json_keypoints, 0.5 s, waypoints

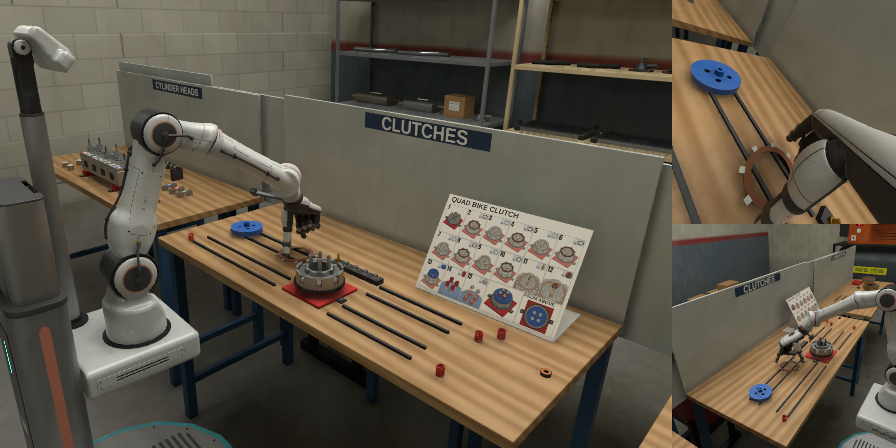R 639 65 53, 0 1 -100, 85 52 1, 98, tips 21 -16 175, 21 145 177, 9 62 106, -14 57 93, -30 55 84. Base. Camera -361 -1243 755, 62 69 -36, 75 -66 2
{"arm": {"points": [638.4, 64.1, 172.9, 588.3, 34.7, 52.6, 688.8, 95.8, 53.3], "thumb": [21.5, -15.5, 175.3], "index": [21.5, 144.8, 177.4], "middle": [8.9, 61.9, 105.6], "ring": [-13.8, 57.3, 93.5], "little": [-30.5, 55.2, 84.2]}, "base": [0.0, 0.0, 0.000]}

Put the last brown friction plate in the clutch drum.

{"arm": {"points": [637.4, 64.0, 144.6, 591.2, 37.1, 24.2, 683.9, 93.4, 24.9], "thumb": [21.5, -10.8, 176.5], "index": [21.5, 143.4, 177.6], "middle": [8.0, 61.9, 105.6], "ring": [-13.8, 57.3, 94.5], "little": [-29.5, 55.2, 84.2]}, "base": [0.0, -0.1, 0.000]}
